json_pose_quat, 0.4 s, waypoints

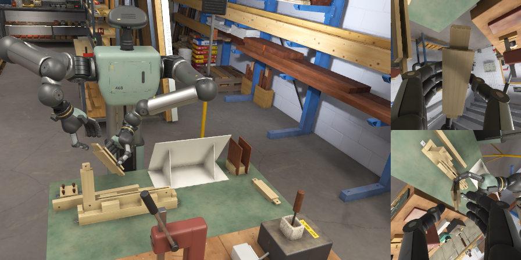R 531 -226 450, -21 45 -87, -72 52 45, 41, tips 0 -31 145, 23 29 147, 0 29 147, -23 29 147. L 493 -142 316, 73 -50 -47, 65 73 21, 42, tips 0 30 144, 23 -29 146, 0 -29 146, -23 -29 147. Base. Camera 1631 -262 1033, -83 34 -44, 35 93 7
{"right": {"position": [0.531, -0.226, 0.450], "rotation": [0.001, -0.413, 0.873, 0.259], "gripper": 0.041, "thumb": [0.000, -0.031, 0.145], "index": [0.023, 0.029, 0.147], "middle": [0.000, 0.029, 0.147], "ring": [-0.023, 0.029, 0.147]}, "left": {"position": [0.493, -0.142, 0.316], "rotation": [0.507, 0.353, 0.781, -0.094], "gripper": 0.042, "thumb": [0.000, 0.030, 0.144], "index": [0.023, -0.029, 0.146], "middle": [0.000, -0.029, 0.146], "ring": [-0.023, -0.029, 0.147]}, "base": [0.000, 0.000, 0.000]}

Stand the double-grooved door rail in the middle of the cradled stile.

{"right": {"position": [0.530, -0.225, 0.450], "rotation": [0.002, -0.414, 0.873, 0.258], "gripper": 0.042}, "left": {"position": [0.492, -0.148, 0.319], "rotation": [0.513, 0.357, 0.774, -0.097], "gripper": 0.027, "thumb": [0.000, 0.007, 0.137], "index": [0.023, -0.015, 0.143], "middle": [0.000, -0.015, 0.143], "ring": [-0.023, -0.015, 0.143]}}
